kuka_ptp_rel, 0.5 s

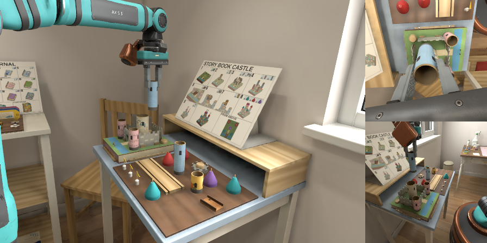R joints -41 -3 93 -1 91 -76, 492 364 279, 1 -2 -100, -89 -45 0, 35. Camera 335 -547 415, 28 91 -29, 96 -28 4

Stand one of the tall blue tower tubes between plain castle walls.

PTP_REL {A1 -6.30, A2 7.89, A3 -6.49, A4 0.01, A5 -1.37, A6 6.31}
GRIP(32.5)
